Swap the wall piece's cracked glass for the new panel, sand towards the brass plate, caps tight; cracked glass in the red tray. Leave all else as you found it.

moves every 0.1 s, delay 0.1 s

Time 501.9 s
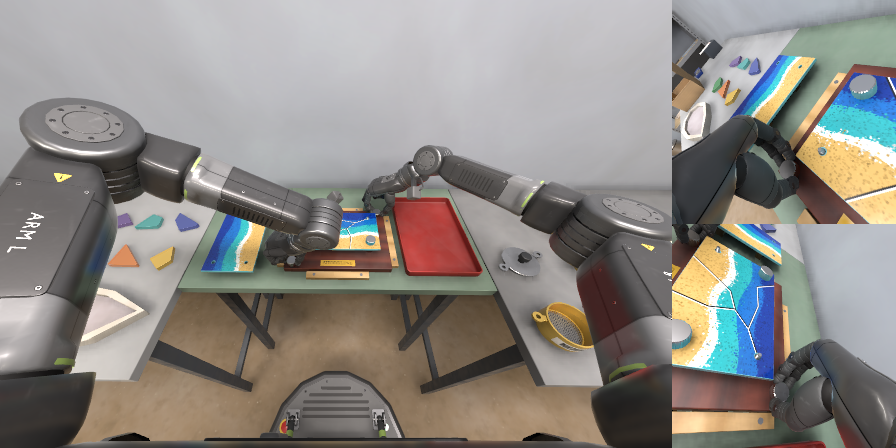C550 R532624367500600500409500541016t516531624i524561625m506563625r490543556l478542551e599565297 L471623325500600500591500459017t514472624i524440625m506439626r489457556l478458551e427539308 E500546

Lt501487497i499503499
hold
hold
hold
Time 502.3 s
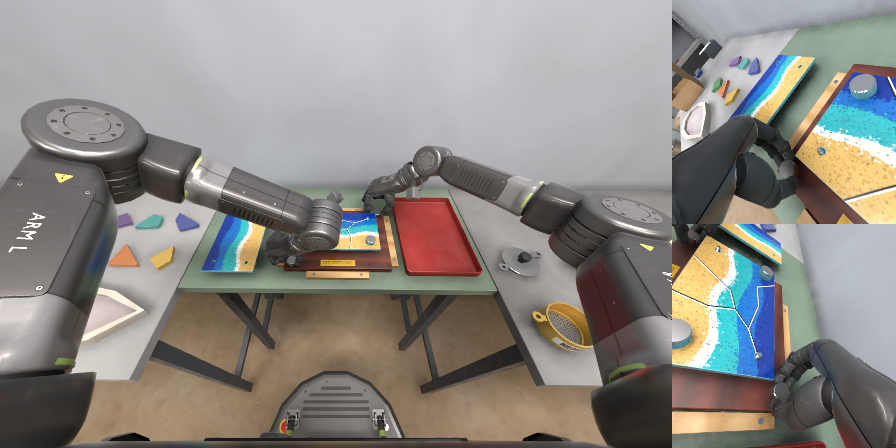C550 R532624367500600500409500541016t516531624i524561625m506563625r490543556l478542551e598566297 L471624325500600500591500459017t514471624i524440625m506439626r489457556l478458551e427539308 E500546

Rt501516495i498491497
R499499499
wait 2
Rt500508498i499495499m500497499 Lt501494499i500502500m500505498
R499499499t501500500i501500500m500499500 Lt499500500i500501500m500501500
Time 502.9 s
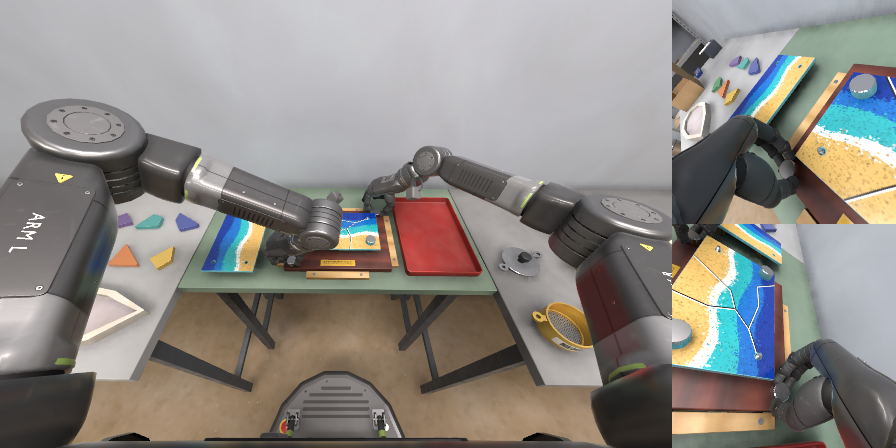C550 R532624367500600500409500541017t515531624i524561625m506563625r490543556l478542551e598566297 L471624325500600500591500459017t514471625i524440625m506439626r489457556l478458551e427539308 E500546

Rt500499500i500501500m500501500 Lt500501500i500499500m500499500
R499498499t500499500i500502500m500502500 L500498499t500501500i500498500m500498500
R499491499t500498500i499502500m500503500 L500491499t500502500i500497500m500498500
R499481499t500498500i500503500m500503500 L499481499t500503500i500497500m500497500
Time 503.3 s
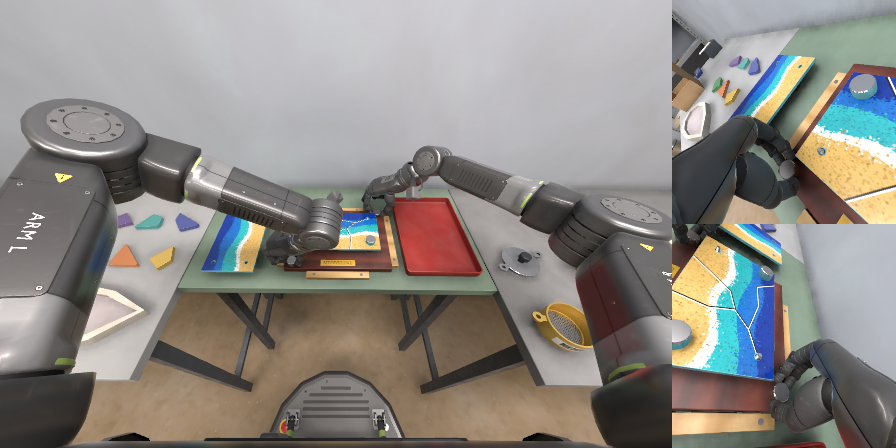C550 R532624367500600500409500541021t515528624i524563625m506565625r490543556l478542551e598566297 L471623325500600500591500459021t514474625i524438625m506437626r489457556l478458551e427539308 E500546

R500470499500501500500t500492500i500509500m500508500r500498503l501498502e503485499 L499471499501501500500t500508500i500491500m500490499r500502503l501502502
R499465497500502500500r500499503l500499503e504481499 L499465500501504500500t501506500i500491500r501503504l501503503
R498468494500505500500r500498506l501498505e506481498 L501469503500513500500i500492500r500502507l501502505
R497478491500510500500r500500504l500499504 L502478507500523500500t501500500r500501505
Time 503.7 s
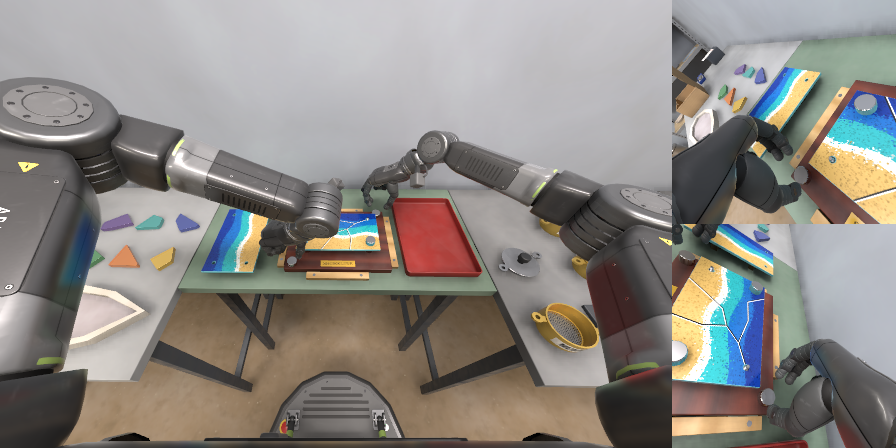C550 R532613367500600500410500543036t515522624i524572625m506573625r490542559l478541553e600561297 L471613325500600501589501455037t515480625i524429625m506428625r490459559l479461553e425533306 E500546

R496488487500516500500r500499503 L503488512500538500500l500500503e479485489
R495494484500521500500r500500502l500500502 L504495515500549500500r500500502e471490487
R494498481500523500500r500500502 L504499517500556500500r500500502l500500502e462496484
R494498480500524500500m501500500r500500502l500500502 L504499517500558500500r500500502e456501481
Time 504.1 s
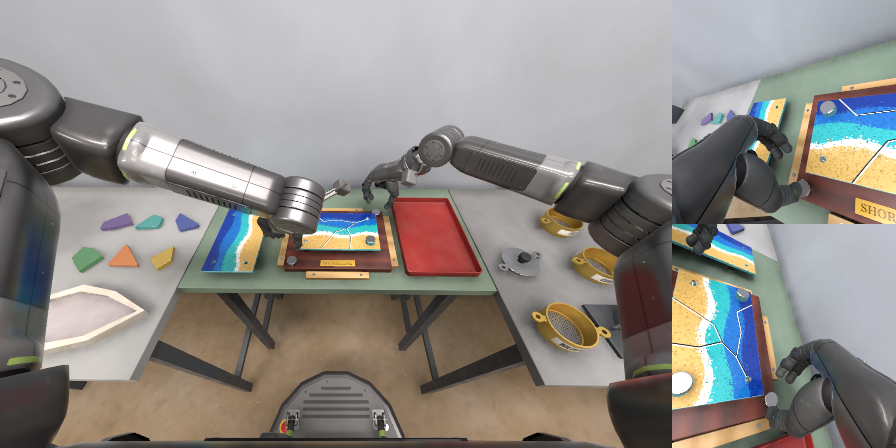C550 R530609362500600500422500562038t515520624i524573625m506573625r490541563l478540557e604555294 L473609331500600500554500416038t515480625i524427625m506426625r490460564l478461557e417527302 E500546

R494500480500525500500r500500502 L504499518500559499500r500500502l501500502e456503478
R494499481500525500500 L504499517500558499500e461504478
R495499483499524500500r500499501 L503499516501553499500e470503481
R496499484499523500500r500499501l501499501 L503499514501547499500e481498486
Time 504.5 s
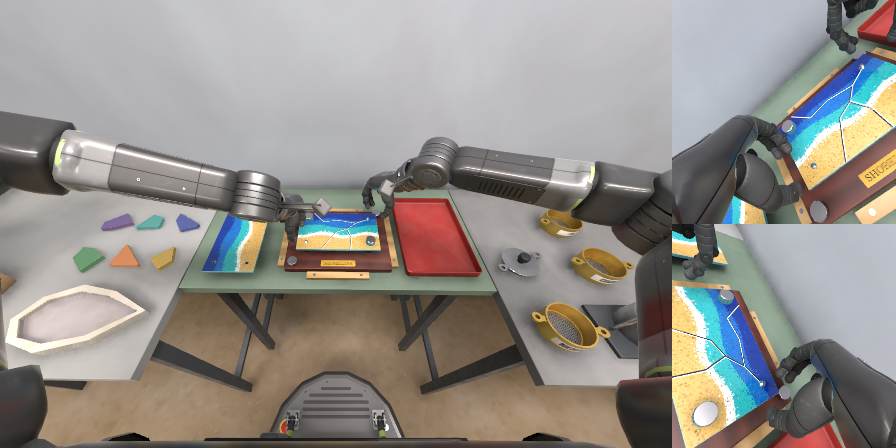C550 R528609355500600500446500584038t515520624i524573625m507573625r490541565l478540559e607551292 L475609338499600499479499402038t515479625i524427625m506426625r490460566l479461559e402528295 E500546

R496500486500522500500 L503499512500541499500e495490492
R497499488500524500500e493507506 L503499511500535499500
R497499490500526500500 L503498510501530499500e499504501
R497499490500527500500 L503499510501528499500e490525503
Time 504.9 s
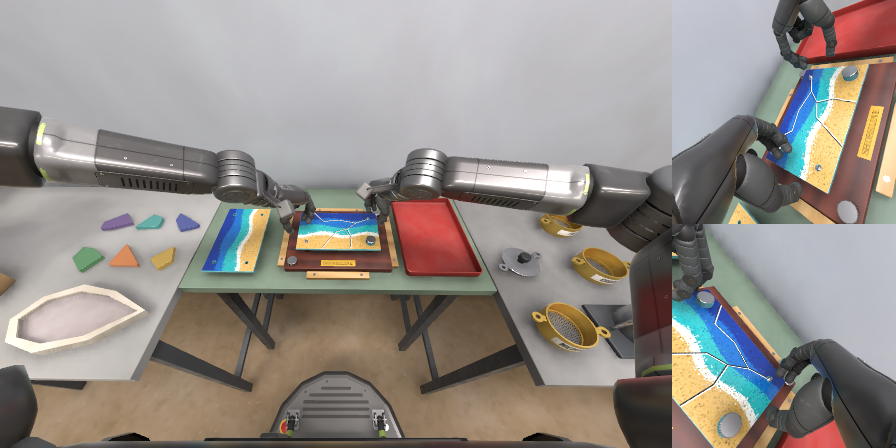C550 R527609350500600500475500597038t515520624i524573625m507573625r490540566l479539560e606550293 L476609342499600499432499427038t515479625i524427625m506426625r490460566l479461559e398525291 E500546

R497498491500527500500 L502499509500527499500e489539506
R497500489500530499500 L502500509500531500500e490550508
R496499488500535499500 L503498510500535500500e499554511
R496499487500538499500 L503499511500538500500e510555515
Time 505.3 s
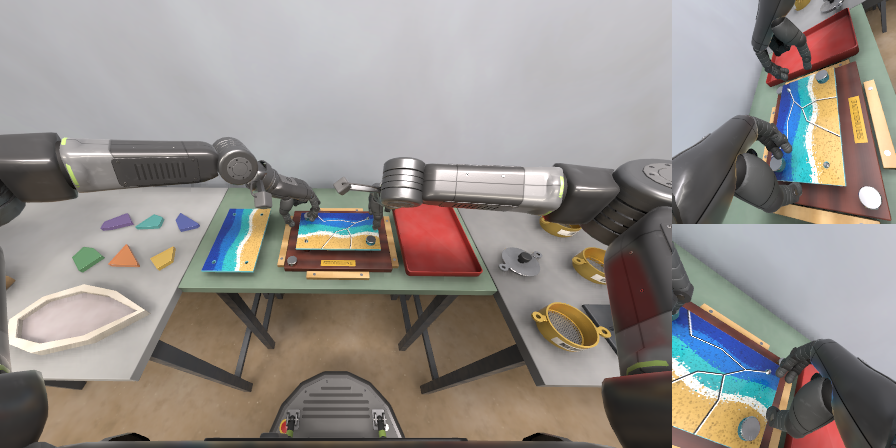C550 R526608346500600500514500599038t515520624i524573625m507573625r490540566l479539560e600551297 L478608346499600500409499458038t515479625i524427625m506426625r490460566l479461559e395537293 E500546

R496498486500543500500 L504499513500543499500e524547519
R496500483499549500500e457489518 L505500514500550499500
R496500481499553500500e450477517 L506500516501554499500
R496499482500553499500e452465512 L506499516501553500500
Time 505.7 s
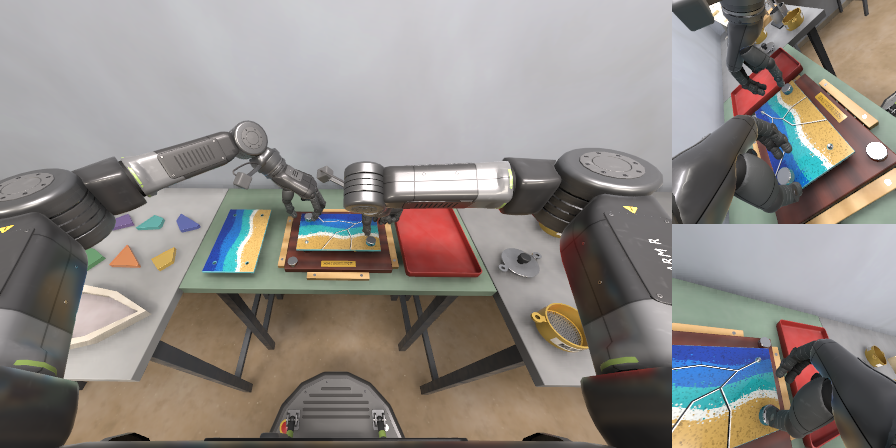C550 R524609341499600500568500573038t515520624i524573625m507573625r490540566l479539560e586552305 L479609352500600499402500518038t515479625i524427625m506426625r490460566l479461559e403556300 E500546

R497502485500543499500e461473507 L504502512501543500500
R498506489499531499500e471483504 L504505508501531501500
R500511493499518500500e485494502 L502511504501518501500
R500513496 L501513501
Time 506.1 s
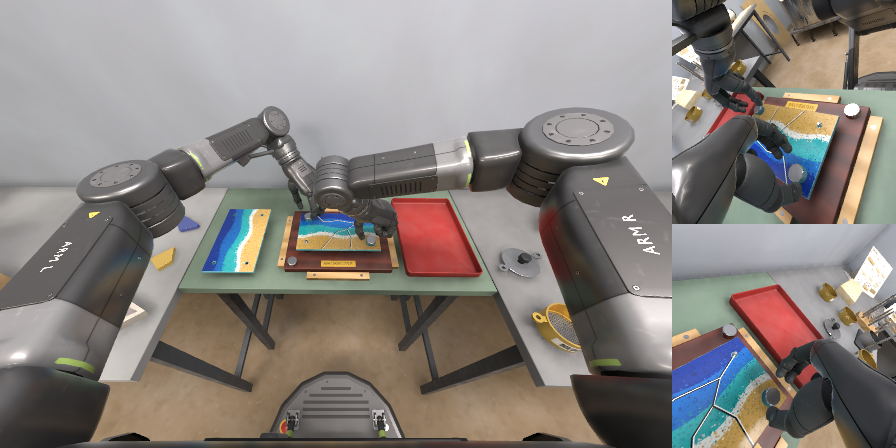C550 R523611336500600500596500529038t515520624i524573625m507573625r490540566l479539560e571541308 L481611357501600500424501565038t515479625i524427625m506426625r490460566l479461559e426558309 E500546

R500512498 L500511500500502501500
R499510499 L500510499
R500506500 L500506499
hold
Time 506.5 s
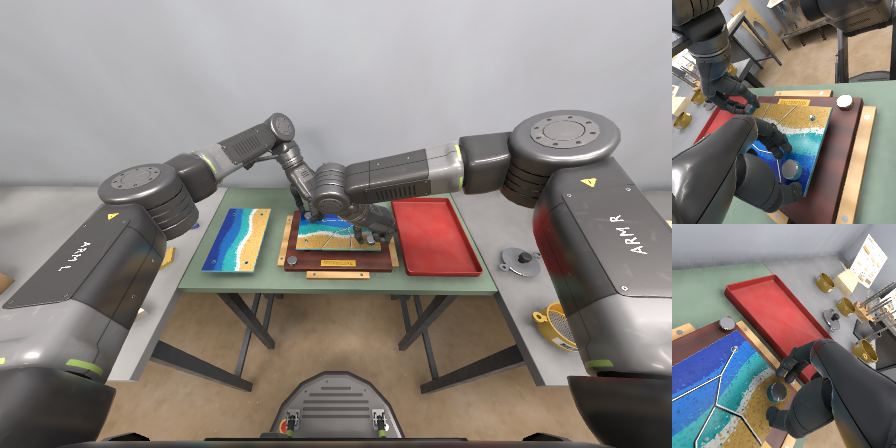C550 R523615335500600500597500526038t515520624i524573625m507573625r490540566l479539560e569542308 L481615357500600499427501568038t515479625i524427625m506426625r490460566l479461559e430560309 E500546

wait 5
R501499499
hold
hold
hold
Rt500503500i500496500m500497500 Lt500495500i500503500m500504500
Rt500505500i500495500m500496500 Lt500494500i500505500m500505500
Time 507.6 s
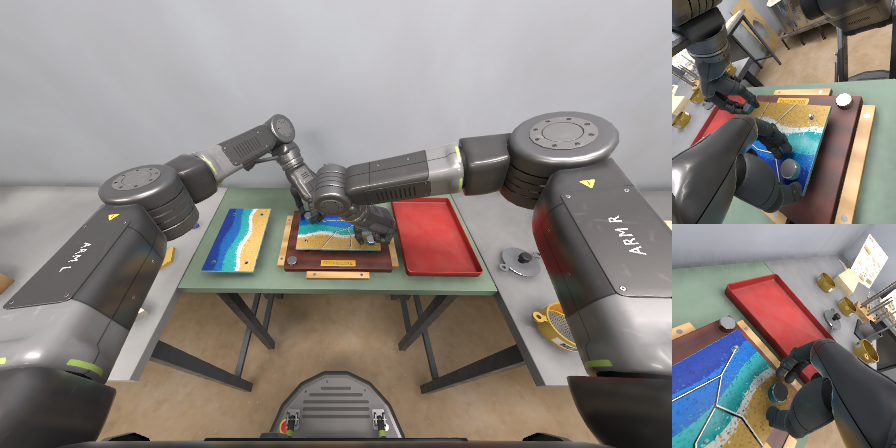C550 R523616335500600500597500526038t515520624i524573625m507573625r490540566l479539560e569542308 L481616357500600500427500568038t515479625i524427625m506426625r490460566l479461559e430561309 E500546

Ri500495500m500496500 Lt500494500m500505500
Rt500504500i500495500m500496500 Lt500494500i500505500m500505500
Rt500504500i500495500m500496500 Lt500495500i500505500m500505500
Rt500504500i500495500m500496500 Lt500495500i500505500m500505500
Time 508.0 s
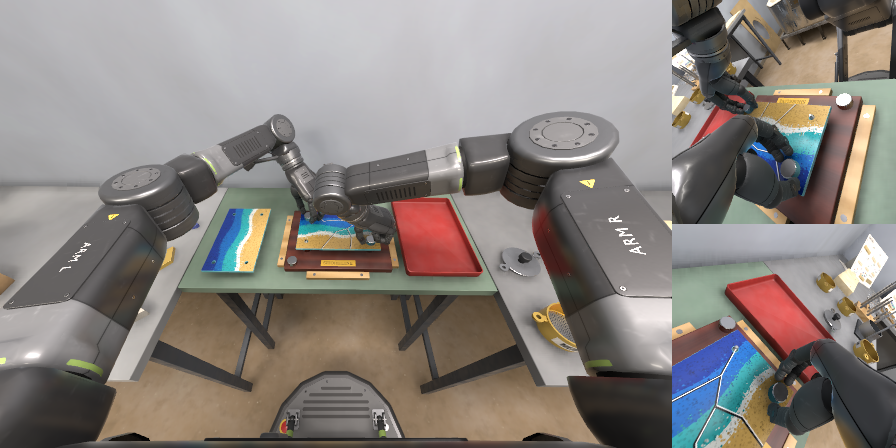C550 R523616335500600500597500526028t515525624i524567625m507569625r490540566l479539560e569542308 L481616357500600500427500568026t515473625i524432625m506432625r490460566l479461559e430561309 E500546

Rt500504500i500495500m500495500 L500499499500499500500t500500499i500505500m500505500
Rt500504500i500494500m500495500 Li500505500m500505500
R500499499500498500500t500499500i500499500m500495500 L500499499501498500500t500496499i499501500m500501499
R500499499500496500500t500501500i499498499m499500500 L500499499501497500500t500489498i499502499m500503498r500500499l500500499
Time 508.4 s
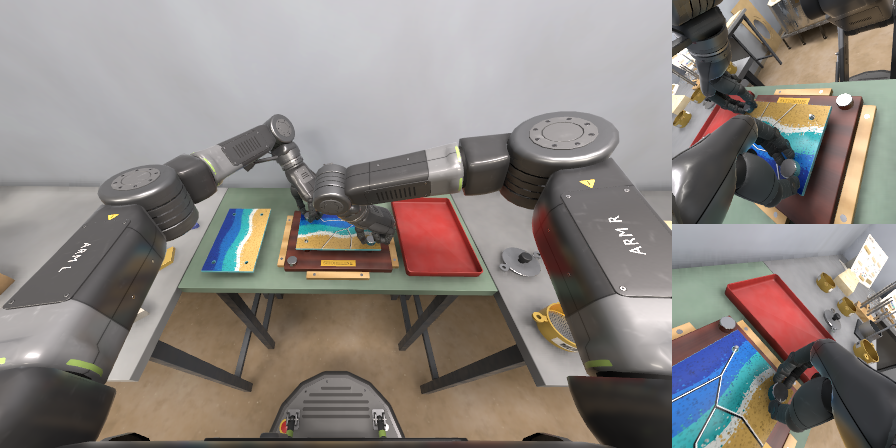C550 R523616335500600500597500526020t515528625i524563626m507564625r490540566l479539560e569542308 L481616357500600500426500567021t515472625i524437626m506437626r490460566l479461559e430561309 E500546

R500499499500490500500t500508498i499495498m499498499r500500499l500501499 L499499499500490500500t501482496i499505498m500505497r500500497l500500498
R500499499500481500500t501515496i498492498m499496498r500500497l500500497 L500499499500481500500t501480494i499509497m500508497l501500497
R500499498500466500500t501516495i499491497m500494497l501500497 L500498499500466500500t502482494r500500497e460499488
R501499499500453500500i498491497m500493497r500500497l501500497 L501498498500453500500i498509497m499509496r500500497l501499497
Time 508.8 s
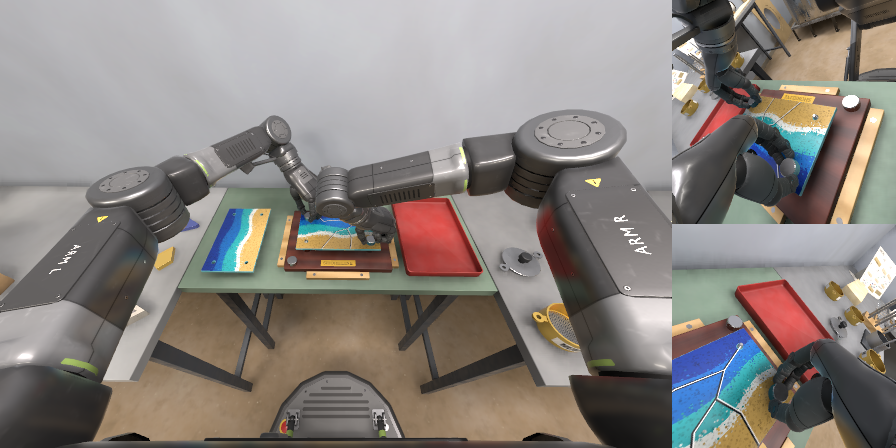C550 R523616335500600500592500538018t516529624i524562626m506563625r490540565l479539559e570542308 L481616357500600500418500557018t515469624i524437625m507436625r490460564l479461557e425561308 E500546

R501498499500447500500t500515496r500500497l501501497 L501498498500446500500
R501498499500447500500t500517495i498490497m500493497e539487484 L501499499501446499500r500500497l500500498e456486480
R501498499500452501500r500500497l500500498 L501498499501452499500m500509497r500500497l500500498e469475485
R502498499500457501500r500500497l500500498 L501498499501457499500
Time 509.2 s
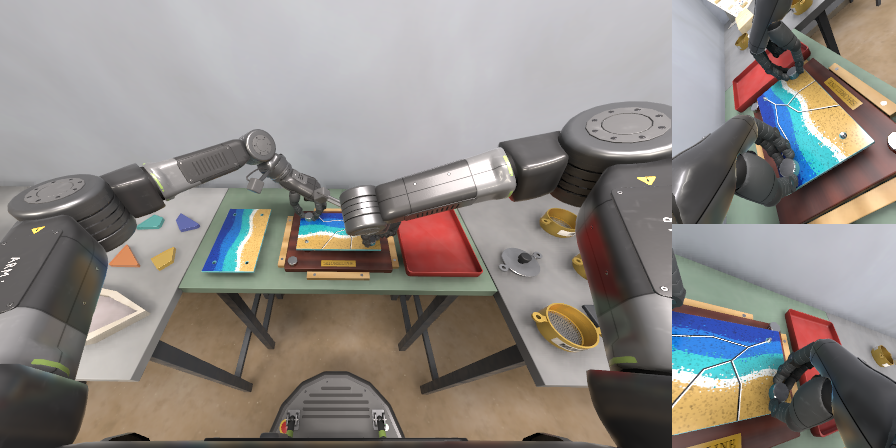C550 R523616336501600500549500587017t516530624i524561625m506562625r490540561l479540555e583538304 L481616357499600500400499494017t515469624i524437625m506437625r490460561l479460554e406559302 E500546

R502499499500461501500l500500498e533496483 L501498500500461499500r500499497l500499498
R501498499500463500500 L501498500500463499500
R501498499501465500500r500501498l500501498 L500498499500465500500
R501499499500466501500 L500499499500465500500t502485496i498507498m500507497r500499499l500499499e503490501
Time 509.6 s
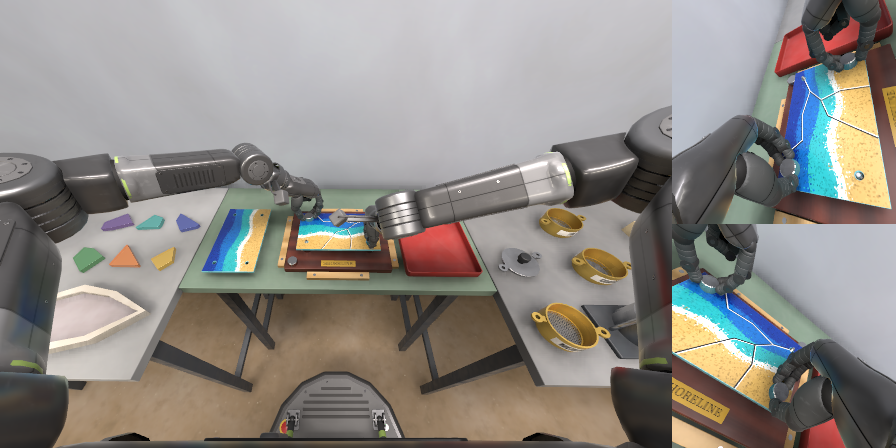C550 R523616336501600499495501600017t516530624i524561626m506563625r490540558l479540553e595535298 L481616357500600500418500443017t515469624i524437625m506437625r490459557l479460552e401548299 E500546

R501499499500464501500e522493484 L500499499500463500500
R501499499499461501500t499516495m500492497r499501499l500501499 L500499500500460500500t502484496r500499499l500499499
R501499499499459501500e503477490 L500498500501459500500t502482495i499509498m499508497r499499499
R501499499500465501500 L500499500501464500500i499509497
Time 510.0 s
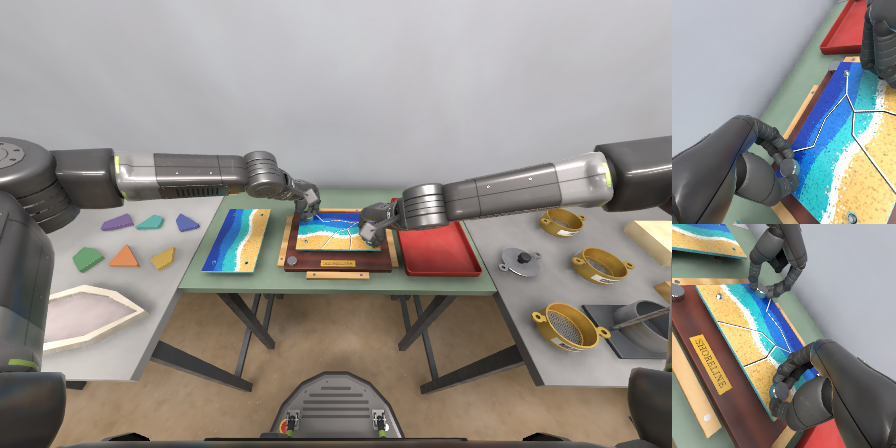C550 R523616335501600500448501585016t515531624i524561626m506563625r490541557l478541551e603533292 L481616357500600500455499411018t516469625i524437625m506437625r490458557l478459551e403545299 E500546

R501498500501472501500r500502500 L500498500501470500500t502482494r500499499
R501498501500477500500e499498500 L500499500500475500500m500508497
R500498501500478500500e510519500 L500499500500477500500
R500499501500477501500e518539500 L500499500500477500500
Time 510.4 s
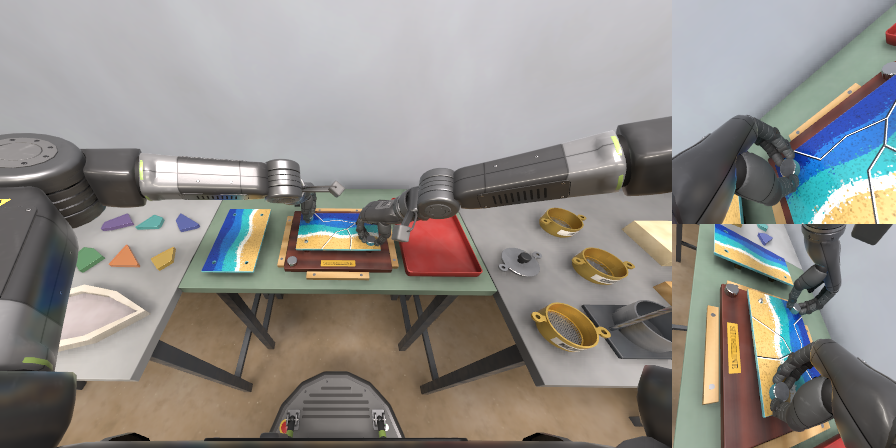C550 R523616335501600500418501557016t514531624i524561626m506563625r490543556l478542551e601526291 L481616357500600500496500400017t515469625i524438625m505437625r490457556l478458551e409545303 E500546

R500499501500472501500e519553500 L500499500500471500500e510501505
R500498500500465501500e513558502 L500499500500465500500
R500498500499460500500t502516495r500500499 L500499500499460501500
R500498500499454500500 L499499500499454501500e541505512
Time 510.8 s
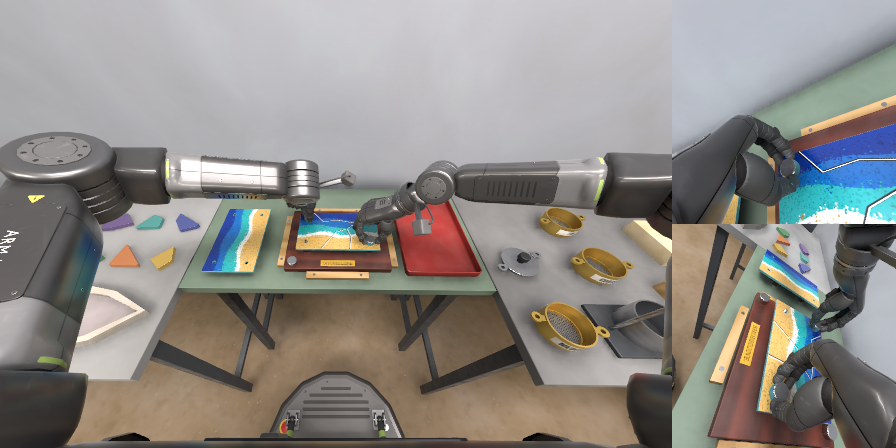C550 R523616336501600501403501522016t514530624i524561626m506563625r490543556l478542551e607544291 L481616357501600501534500406017t515469625i524438625m506437625r490457556l478458551e417547307 E500546

R499498500499452501500 L499499499500453500500
R499498499499467501500 L499499499500467500500
R499498499499486501500
R499498499500497500500 L499499499500497500500
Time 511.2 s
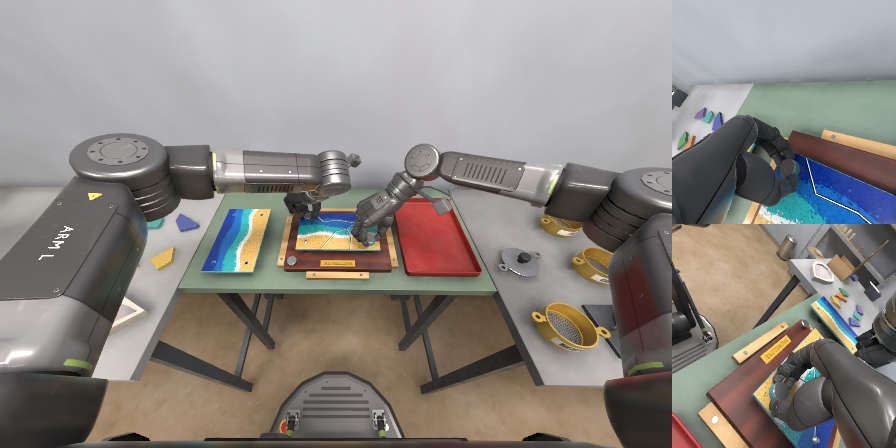C550 R523616335500600500406500467016t515531624i524561626m506563625r490543556l478542550e601554296 L481616357500600500579500438017t515469625i524438625m506437625r490457556l478458551e430549310 E500546

R499498499t500510497i498492498m500494498
Ri498493498 L499499499t502482495i498507498
R499498499500501500500t500505499i499496499m500497499 L499499499500501500500t501492498i499503499m500504499
R499498499500503500500t500501500i501500500m500500499 L499499499500503500500t500501500i501500500m500500501
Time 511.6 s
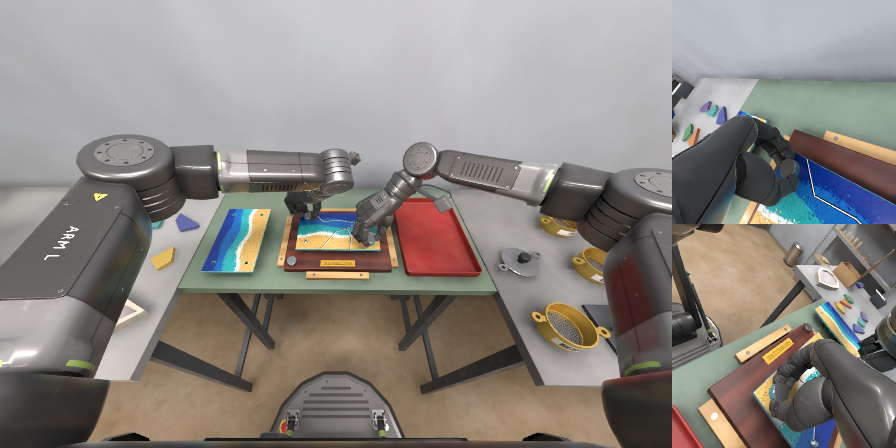C550 R523616335500600500407500464017t515530624i524561626m506563625r490543556l478541550e600554297 L481616357500600500580500441017t515470625i524438625m506437625r490457556l478458551e431550310 E500546

R499498499500508500500t500499500i500501500m500501500 L499499499500508500500i500499500m500499500
R500499500500515499500t500499500i500502500m500502500 L499499499500515500500t500501500i500498500m500498500
R500499499500526499500t500499500i500502500m500502500 L499499499500526500500t500501500i500498500m500497499e479493495
R500499499500538500500t500497500i500503500m500503500 L499499499500538500500t500503500i500497500m500496500
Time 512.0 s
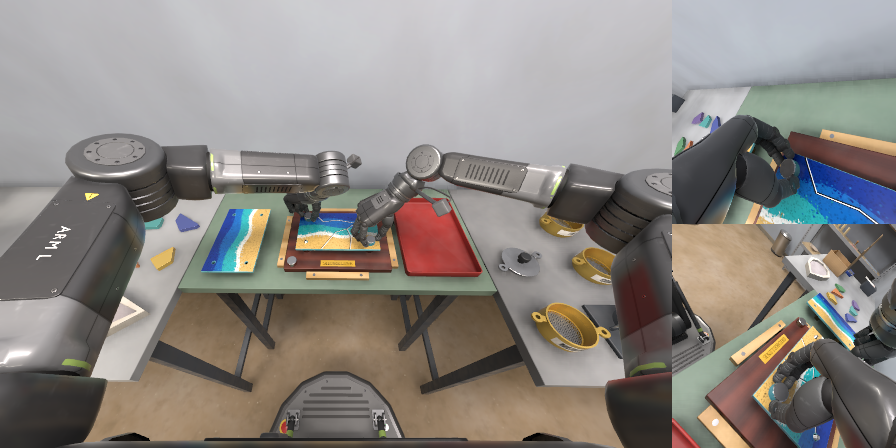C550 R523616336500600500402500478021t515528624i525564626m506565625r490543556l478542550e602554295 L481616357500600500571500430022t515472625i524436625m506435626r490457556l478458551e429549309 E500546

R500499499500544500500t500495500i499508499m500505500r500499502l500500503e517473485 L499498499500544500500t500506500i500495500m500495500r500501502l500501501
R499499499500541500500t500496500i499507499r500498506l500499503 L499499498500541500500t500505499r500502506l500502505
R499498499500535500500i499504499r500499505l501498506 L499498498500535499500t500502499r500501504l500501504e471496489
R499499498500532500500r500499503l500499503e498476497 L499499499500532499500r499499505l501501506
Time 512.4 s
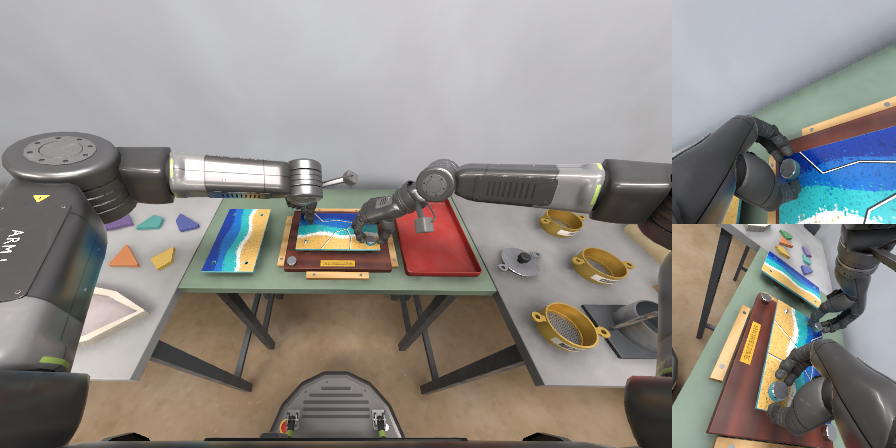C550 R523616336501600500405501532031t515524624i524571625m506570625r490541559l478541553e608545291 L481616357499600500524500403032t515477624i524431625m506430626r490459559l478460553e416547306 E500546

R499499498500532500500i500499500r500498503l501498503e501492498 L499499500500532499500t500499500r500501504
R498499498500532500500r500498503l501499503e504512499 L499499499500532500500r500501505l501501504e486501493
R499499499500533500500r500499503l501499503e506527500 L500498499501532500500l500500502
R500499500501534500500r500500502 L500498499500534499500
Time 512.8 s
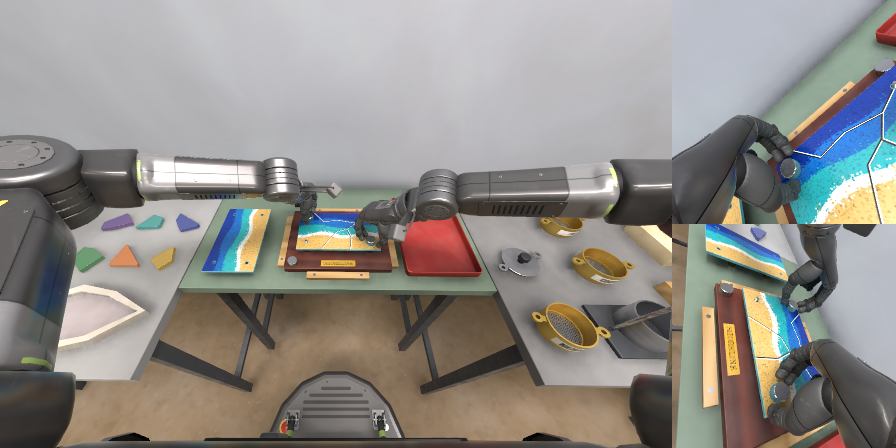C550 R523616335501600499427501568032t515524624i524570625m506570625r490539563l479539558e609542289 L481616357499600500481499402031t515476624i524431625m506430626r490460565l479461559e407546302 E500546

R501499500501536500500l500500501 L499500498500535499500r500500501l500500501e487495492
R499497500501536500500r500501501 L499499499500535499500
R499498500500537500500r500501501 L499498500500536500500
R499500500500536499500 L499499500500535500500
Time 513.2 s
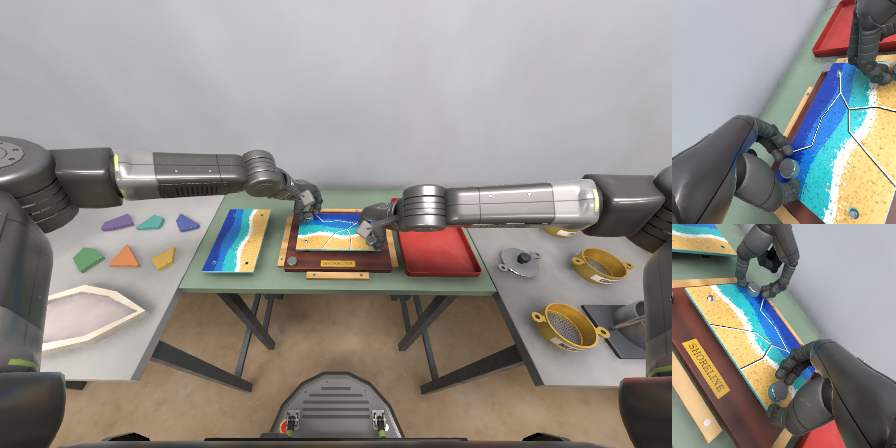C550 R523616336500600500467500594032t515524624i524570625m506570625r490540565l479539559e607548292 L481616357499600500438499421031t515476624i524431625m506430626r490460566l479461560e402544299 E500546

R499500499500534499500 L500498500501534499500
R500499499500535499500e472503518 L500499499500535499500e498536501
R500499499500539500500 L500499499500540500500e506549504
R500499499500543500500 L499500498500544500500e517548508
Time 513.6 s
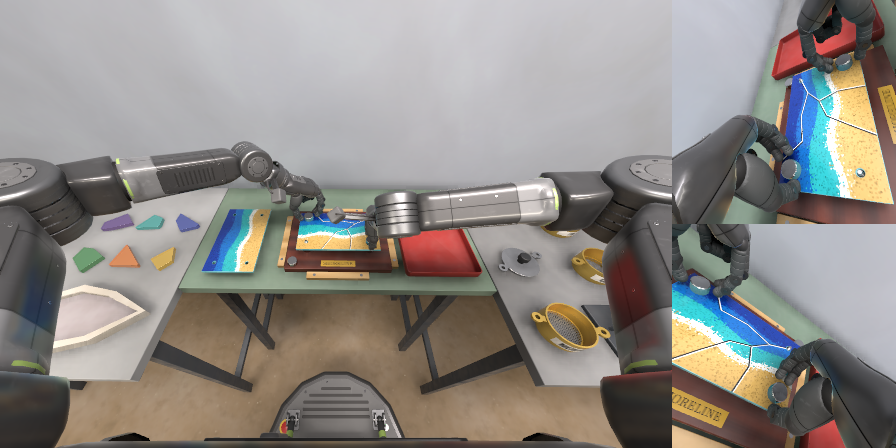C550 R523616336500600500514500599032t515524624i524570625m506570625r490540566l479539559e598550298 L481616357500600500409500458031t515476624i524431625m506430626r490460566l479461560e400551299 E500546

R499500499500548499500e457506520 L500499499500549500500
R500499499500553499500e453493518 L501499499500553500500
R500500498499556499500e450476515 L501499499500556500500
R501498499500557499500e451465510 L501498499501557500500
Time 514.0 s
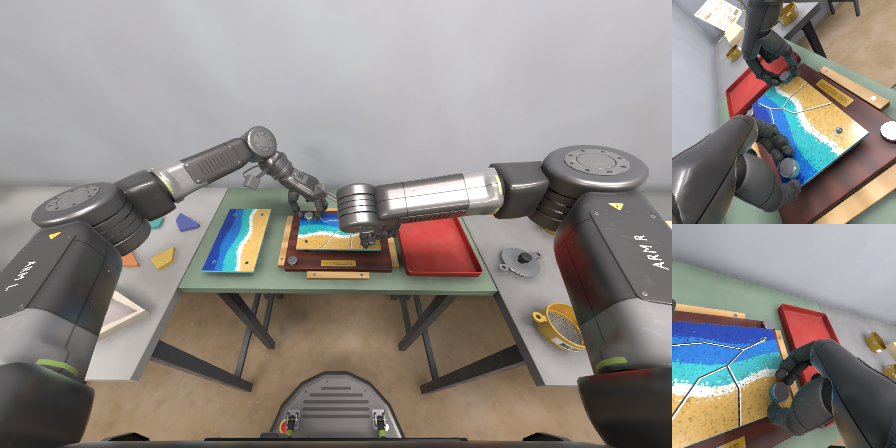C550 R523616336499600500572500569032t515524624i524570625m506570625r490540566l479539559e583552306 L481616357500600500403500523031t515476624i524431625m506430626r490460566l479461560e411565303 E500546

R500499498500546499500e462475506 L501499498501546500500
R500497499500525499500 L501498498500525501500
R500498499499508500500
R500498499
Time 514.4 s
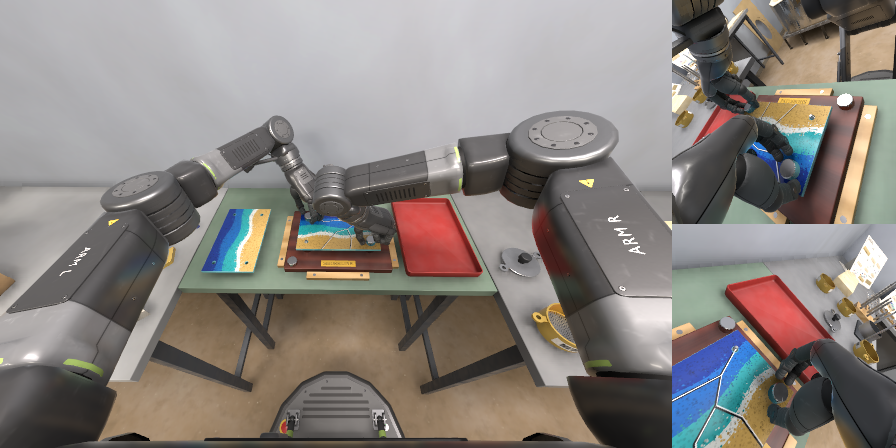C550 R523616335501600500597499525032t515524624i524570625m506570625r490540566l479539559e568542308 L481616357501600499426501567031t515476624i524431625m506430626r490460566l479461560e429563309 E500546

L500499499501500501500
hold
hold
Rt500503500i500498500m500497500 Lt500498500i500502500m501503499
Rt500505500i500496500m500495500 Lt500496500i500504500m501505499
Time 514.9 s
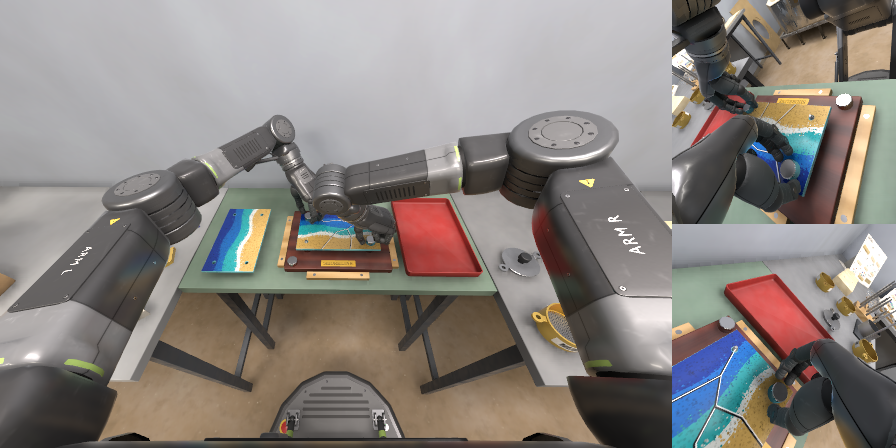C550 R523616335500600500597500525032t515524624i524570625m506570625r490540566l479539559e568542308 L481616357500600500426500568031t515476624i524431625m506430626r490460566l479461560e430563309 E500546

Rt500505500i500496500m500495500 Lt500496500m500505500
R500499499500499500500t500505500i500496500m500495500 L500499499500499500500t500496500i500504500m500504500
R500499499500498500500t500505500i500496500m500495500 L500499499500498500500t500496500i500504500m500504500
R501499499500496500500t500499500i500496500m500495500 L500499499500496500500t500496500i500504500m500505500
